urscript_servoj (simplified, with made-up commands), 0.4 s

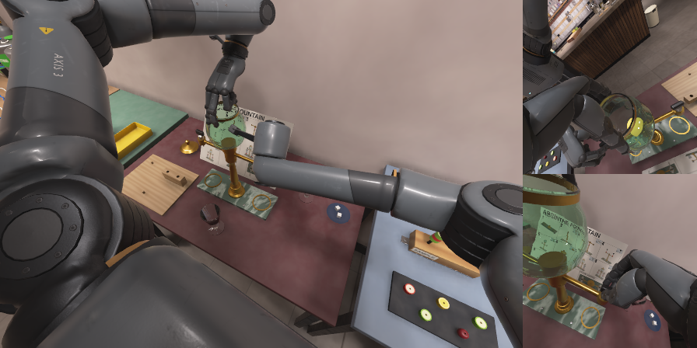R joints 83 6 -88 85 40 -65 112, 504 283 305, -3 31 -95, 100 9 -1, 6, tips 17 34 124, 24 56 125, 6 57 125, -14 43 56. L joints 99 78 -101 84 128 -114 -151, 495 404 433, 1 0 -100, 99 10 1, 96, tips 17 11 123, 29 -104 124, 6 -104 125, -13 -40 66. Torso joints 752. Camera 115 40 781, 53 33 -78, 53 -85 0
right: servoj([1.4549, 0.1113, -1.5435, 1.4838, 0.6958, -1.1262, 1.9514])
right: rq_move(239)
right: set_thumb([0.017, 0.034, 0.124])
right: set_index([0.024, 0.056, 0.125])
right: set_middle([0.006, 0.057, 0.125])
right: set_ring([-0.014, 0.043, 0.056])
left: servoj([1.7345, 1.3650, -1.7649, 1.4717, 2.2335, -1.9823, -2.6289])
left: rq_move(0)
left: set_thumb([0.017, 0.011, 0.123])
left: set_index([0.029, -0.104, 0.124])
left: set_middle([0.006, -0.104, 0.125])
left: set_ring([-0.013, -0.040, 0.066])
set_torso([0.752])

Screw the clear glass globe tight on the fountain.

right: servoj([1.4539, 0.1110, -1.5449, 1.4844, 0.6943, -1.1263, 1.9525])
right: rq_move(255)
right: set_thumb([0.021, 0.059, 0.114])
right: set_index([0.023, 0.040, 0.118])
right: set_middle([0.006, 0.046, 0.119])
right: set_ring([-0.013, 0.043, 0.056])
left: servoj([1.7190, 1.4690, -1.7715, 1.3847, 2.4941, -1.7738, -2.0627])
set_torso([0.753])
